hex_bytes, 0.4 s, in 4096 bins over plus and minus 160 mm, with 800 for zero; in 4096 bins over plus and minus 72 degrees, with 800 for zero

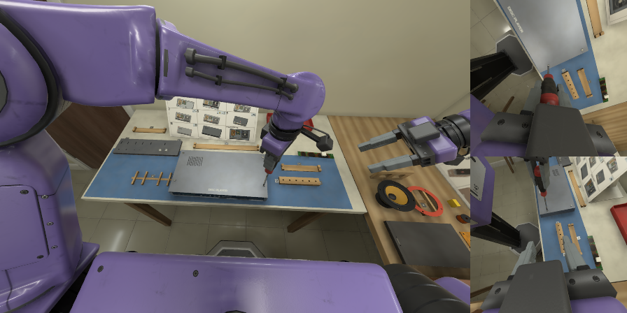R 344 331 227, -70 71 5, 7 0 100, 55. L 107 378 245, 0 100 0, 65 0 76, 30. Base. Head 2 55. Camera 590, 0 82 57, 100 0 0

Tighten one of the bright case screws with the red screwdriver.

7FF8017FC8008008006947EE7F98328007FCC28C77800800800800800
